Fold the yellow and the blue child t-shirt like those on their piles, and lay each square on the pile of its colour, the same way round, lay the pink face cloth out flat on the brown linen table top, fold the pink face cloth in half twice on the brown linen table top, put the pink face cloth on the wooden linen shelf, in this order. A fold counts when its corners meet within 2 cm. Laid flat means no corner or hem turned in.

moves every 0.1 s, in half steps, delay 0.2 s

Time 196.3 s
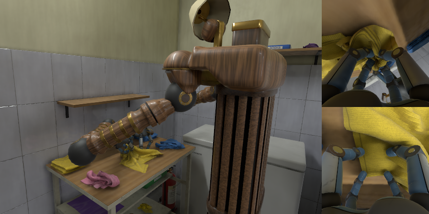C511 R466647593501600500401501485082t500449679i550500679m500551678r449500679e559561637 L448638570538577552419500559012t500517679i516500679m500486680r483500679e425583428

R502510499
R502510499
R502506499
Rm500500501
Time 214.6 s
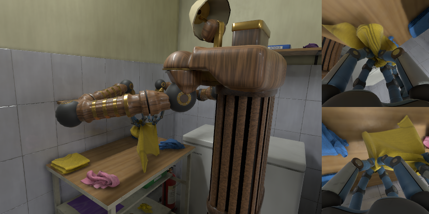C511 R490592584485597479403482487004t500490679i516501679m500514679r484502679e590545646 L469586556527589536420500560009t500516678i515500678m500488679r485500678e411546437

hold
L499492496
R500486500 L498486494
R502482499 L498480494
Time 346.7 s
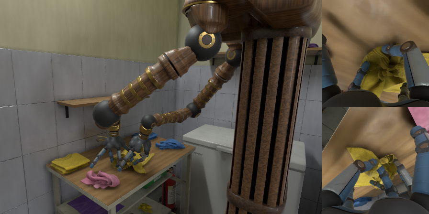C511 R464634513469593522425463554001t500493680i615500677m500514680r385500677e560565571 L430646532500600500439500579053t500536679i646500658m500464679r356500660e449544434

hold
hold
L503500500
L503504500
L503506500
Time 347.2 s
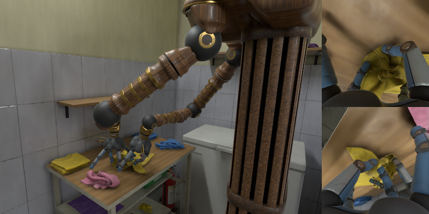C511 R465634513469593522425462554001t500493680i615500677m500514680r385500677e560565571 L430647532500600500439500579053t500536679i646500658m500464679r356500660e449545434

L503504500
L503504500
hold
L503502500
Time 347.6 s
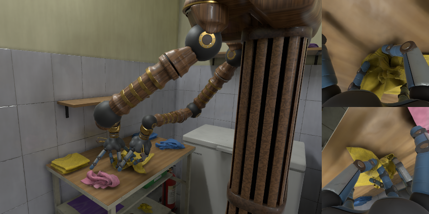C511 R465634513469593522425462554001t500493680i615500677m500514680r385500677e560565571 L430648532500600500439500579052t500536679i646500658m500464679r356500660e449545434

hold
Lm500499500
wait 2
Lm500499501
hold
Lt500496500m500503501r498500498
Lm500504500
Lt500495500m500504500
Lt500496500m500504500
Lt500496500m500504500
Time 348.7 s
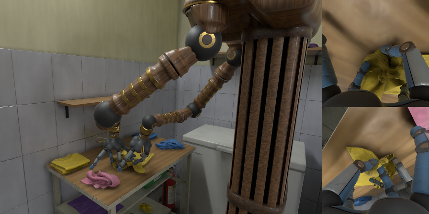C511 R465634513469593522425462554001t500493680i615500677m500514680r385500677e560565571 L430648532500600500439500579046t500532679i646500658m500467678r357500660e449545434

L503504500t500496500
Lt500496500m500504500
L504502499t500496501m500503501
Lt500496501m500503501
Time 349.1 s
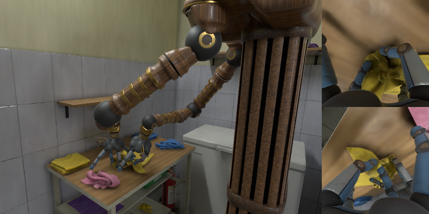C511 R465634513469593522425462554001t500493680i615500677m500514680r385500677e560565571 L430648532500600500439500579037t500527678i646500658m500471678r357500660e449545434

Lt500496501m500503501
Lt500495500m500504500
Lt500495500m500504500
Lt500495500m500504500
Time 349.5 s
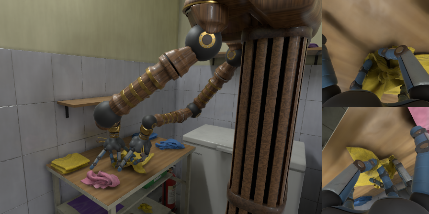C511 R465634513469593522425462554001t500493680i615500677m500514680r385500677e560565571 L430648532500600500439499579028t500522679i646500658m500475679r357500660e449545434

Lt500495500m500504500
Lt500495500m500504500
L503502500t500495500m500504500
Lt500495500m500504500
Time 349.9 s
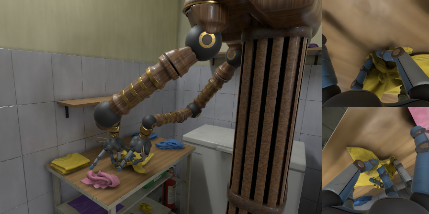C511 R465634513469593522425462554001t500493680i615500677m500514680r385500677e560565571 L430648532500600500439499579016t500515679i646500658m500480678r357500660e449545434

Lt500495500m500504500
Lt500495500m500504500
Lt500495500m500504500
Lt500495500m500505500
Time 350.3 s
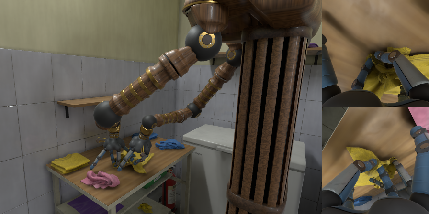C511 R465634513469593522425462554001t500493680i615500677m500514680r385500677e560565571 L430648532500600500439500579006t500509679i646500658m500483679r357500660e449545434

Lt500494501m500501500
Lt500495498i499500501m500506497r498500498
Lt500492495i493500506m500512494r501500501
Lt500491493m500515492r506500505
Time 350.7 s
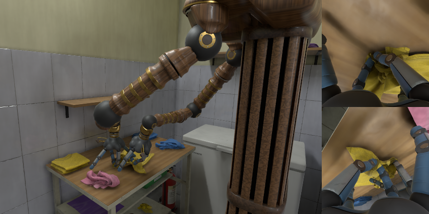C511 R465634513469593522425462554001t500493680i615500677m500514680r385500677e560565571 L430647532500600500439499579003t500505681i646500658m500483680r357500660e449545434

L503504498i492500506r508500506
L503502498i492500506m500514493r509500507
Li492500506r507500505
Li492500505r507500505
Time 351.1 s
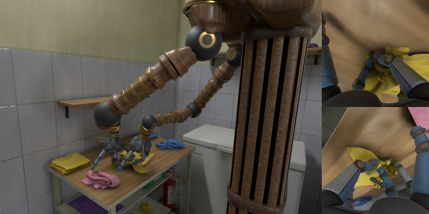C511 R465634513469593522425462554001t500493680i615500677m500514680r385500677e560565571 L430647532500600500439500579002t500505680i638500664m500484679r364500666e449545434

Li492500505r504500503
Li492500505r504500502
L503498500i492500505r501500500
L503490500i491500505
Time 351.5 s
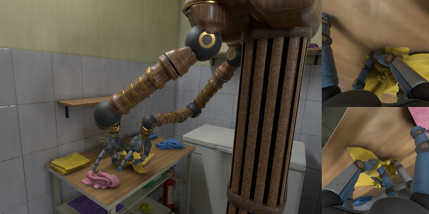C511 R465634513469593522425462554001t500493680i615500677m500514680r385500677e560565571 L430647532500600500439500579001t500506680i628500671m500485679r370500671e449545434

L502484499i494500503
L502478499
L503476500i497500501
L503478500i497500501
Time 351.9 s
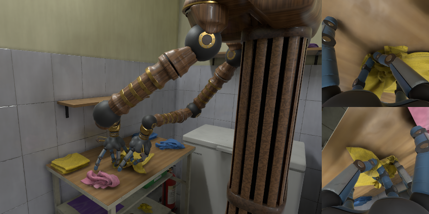C511 R465634513469593522425462554001t500493680i615500677m500514680r385500677e560565571 L430645532500600500439500579001t500506680i619500676m500485679r377500675e448544433

L503480500i497500501
L503480500
L503482500
hold
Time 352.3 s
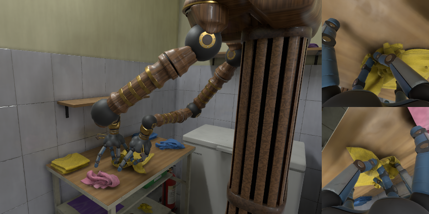C511 R465634513469593522425462554001t500493680i615500677m500514680r385500677e560565571 L430641532500600500439499579001t500506680i616500677m500485679r377500675e447542432

hold
hold
R504486499499500498500 L502484503500498500500
R507470499 L502468509500496500500
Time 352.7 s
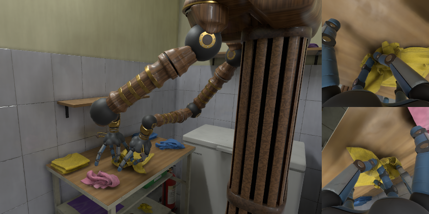C511 R465634513469593522425462554001t500493680i615500677m500514680r385500677e560565571 L430639532500600500439500579001t500506680i615500677m500485679r377500675e447542432

R508462501499500498500 L502460512500494500500
R510460503499500496500e490488510 L502458512499492498500
R511456504e489486511 L501454514499492498500
R511454504498500497500e492488512 L502452516498492501500
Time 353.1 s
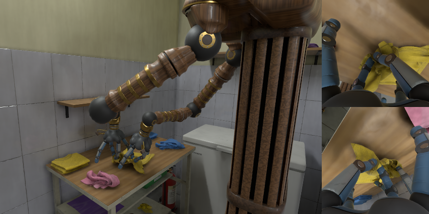C511 R466628513470593521424464555001t500493680i615500677m500514680r385500677e559563573 L430633534500600500436500577001t500506680i615500677m500485679r377500675e445539433

R512450506498500497500e494490512 L504448518498490501500
R513448507498500497500e493488511 L505446519500490500500
R513448507499502496500e492488512 L508446519500490500500
R515448509498502494500e492488512 L509444521500490500500
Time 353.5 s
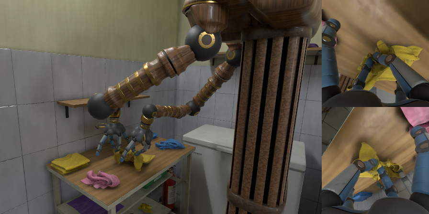C511 R468617514472594519423466555001t500493680i615500677m500514680r385500677e559561576 L430622537500600500430500572001t500506680i615500677m500485679r377500675e443535435

R516446513e496488514 L510442523499490498500
R516446518499500498500e498486517 L514442524499492498500
R520446522498500497500 L518442526500494500500
R523446525e501484524 L521440529500496500500
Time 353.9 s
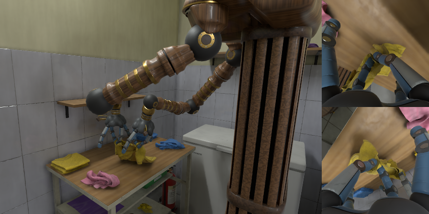C511 R471606516475595518423469556001t500493680i615500677m500514680r385500677e558559579 L432610542501600500425501566001t500506680i615500677m500485679r377500675e441531439

R525446529500500497500e492464542 L524442530500496500500
R528446532499500496500e487440561 L526442536
R529446533e486426570 L525442539500496500500
R530446538e490418571 L528444539
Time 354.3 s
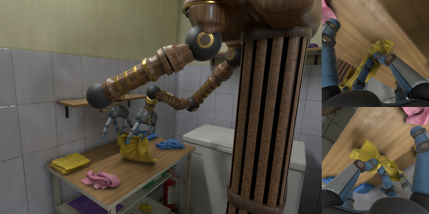C511 R475594522476596517422471556001t500493680i615500677m500514680r385500677e558551588 L436597549500600500423500563001t500506680i615500677m500485679r377500675e439526445

R530446538498500497500e495414571 L528444539500496500500
R531446536496500495500e498408568 L531442539
R530446535e500404564 L533444538500498500500
R527446535499502496500e500396561 L527442537500496500500
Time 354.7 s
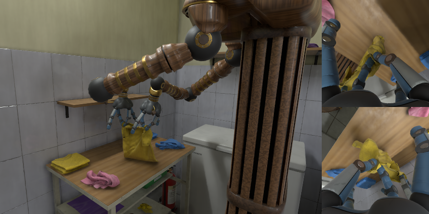C511 R482582531478596516422473556001t500493680i615500677m500514680r385500677e557533604 L442585558500600500421500561001t500506680i615500677m500485680r377500675e439520455

R526446530498500494500e502394554 L526444533
R524446530e509408544 L525442531500498500500
R521446527498500497500e513410538 L525444529
R521446524e518424532 L524444527e501456537
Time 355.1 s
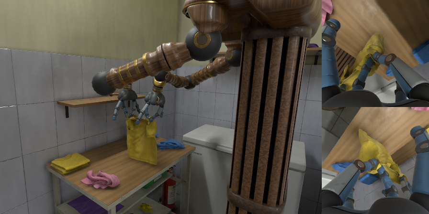C511 R487570538480597515421475556002t500493680i615500677m500514680r385500677e558511615 L447572566500600500420500560001t500506680i615500677m500485680r377500675e440513464

R520446522498500497500e520450522 L520444525e497442535
R517448522 L519444524e500450533
R516452520 L519448521e505462532
R518454519500502497500 L518450519e504454530
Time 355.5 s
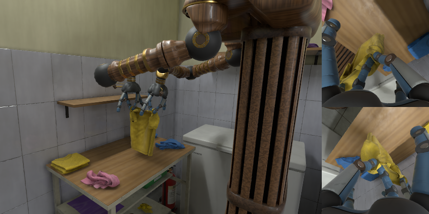C511 R492559544481597513421477557002t500493680i615500677m500514680r385500677e562498621 L452560572500600499419500559001t500506680i615500677m500485680r377500675e440503471

R516456518e518454516 L518452519e501446524
R512458516499500498500e519432518 L514454517e505456526
R513460513e517444512 L514458514
R511462511500500497500 L513460513
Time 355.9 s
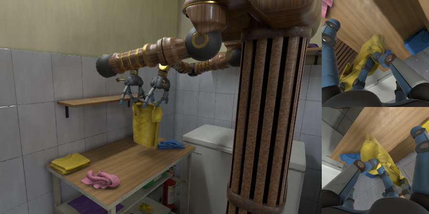C511 R495549549482597513421478557001t500493680i615500677m501514680r385500677e567488625 L456550578500600499419500559001t500506680i615500677m500485680r377500675e440493476

R511466511 L511464511
R509472508499500498500 L510470510e506464518
R505484503 L507482505
hold
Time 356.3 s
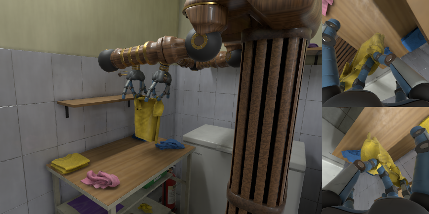C511 R498541552483598513421479557001t500493680i615500677m500514680r385500677e570482627 L458542581500600499420501559001t500506680i615500677m500485680r377500675e441487480

hold
hold
hold
hold
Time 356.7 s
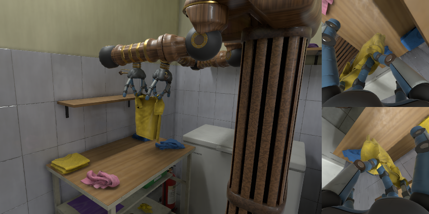C511 R498540553483598512421479557001t500493680i615500677m500514680r385500677e571482627 L459540582500600499419501559001t500506680i615500677m500485680r377500675e441486480

R501498494 L501498494
R501498492 L499498493
hold
hold
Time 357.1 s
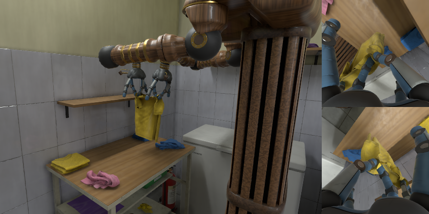C511 R498540553483598512421479557002t500493680i615500677m500514680r385500677e570482627 L459540581500600500419501559001t500506680i615500677m500485680r377500675e441486480

hold
hold
hold
hold
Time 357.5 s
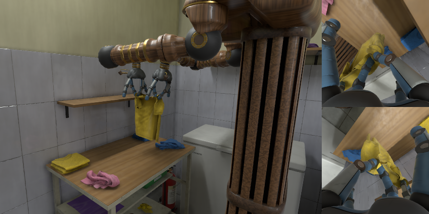C511 R498540552483598512421479557002t500493680i615500677m500514680r385500677e570482627 L458540581500600500419501559001t500506680i615500677m500485680r377500675e441486480

hold
hold
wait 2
R513498513502498499500 L510498510501504502500
R524498530503496500500 L520498522502508503500
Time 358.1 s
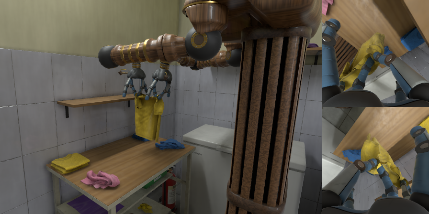C511 R498540552483598512421479557002t500493680i615500677m500514680r385500677e570482627 L459540581500600500419501559001t500506680i615500677m500485680r377500675e441486480

R530498538501496502500 L525498529501510504500
R533500538501496502500 L526498530501510504500
R530500538503494500500 L526498530504512505500
R526498536503494500500e558496512 L524498527504514505500
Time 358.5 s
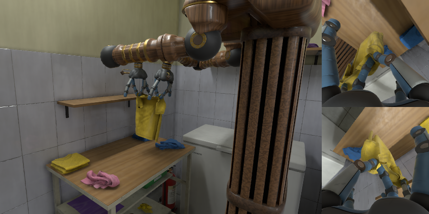C511 R502540559482598513419478555002t500493680i615500677m500514680r385500677e582483630 L462540587498600500423499564001t500506680i615500677m500485680r377500675e445484486

R523498533503494500500 L520498525504512505500
R523500533504494499500 L520498525504514505500
R521500529503494500500 L520498525502514506500
R520500528503494500500 L520498525502514506500
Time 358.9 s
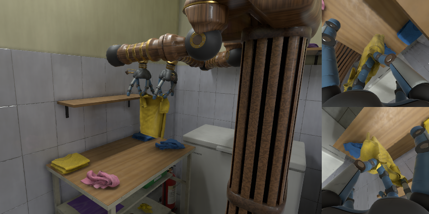C511 R508540568481597514417477550002t500493680i615500677m500514680r385500677e594482632 L467540594495600502430495571001t500506680i615500677m500485680r377500675e449483491

R517500522503492500500 L516500523504516505500
R512502516504492499500 L515500519504518505500
R505502509506494501500 L511500514505518506500
R500504503504494502500 L508500514505518506500
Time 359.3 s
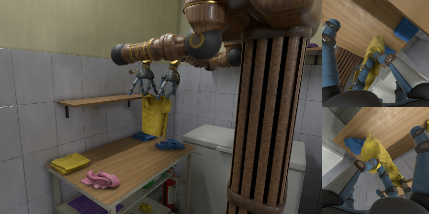C511 R512541574480597514414476545002t500493680i615500677m500514680r385500677e603483633 L471541600492600504439492579001t500506680i615500677m500485679r377500675e452481496

R493516495504494502500 L506500511503518508500
R490532490505494503500 L505500506503518508500
R485546484505494503500e483526498 L502502503503518508500
R481552479505494503500e479526499 L498504501503518508500
